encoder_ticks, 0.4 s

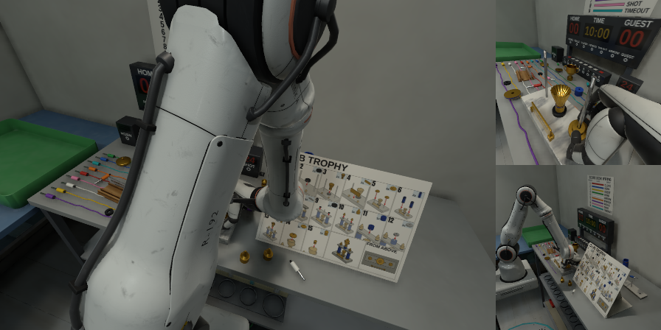R joints 20 20 137 69 53 -127, 461 62 47, -15 40 -91, 88 47 6, 13, tips 25 42 155, 25 89 157, 9 64 89, -14 61 80, -31 59 72. Torso joints 574. Base. Camera 17 -106 634, 77 16 -62, 27 -96 8
2273,2280,3611,2829,2646,600,13,25,42,155,25,89,157,9,64,89,-14,61,80,-31,59,72,574,0,0,2048

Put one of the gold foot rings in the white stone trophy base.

2272,2296,3611,2853,2641,574,0,25,48,152,25,84,155,9,64,90,-14,61,79,-31,59,73,574,0,0,2048
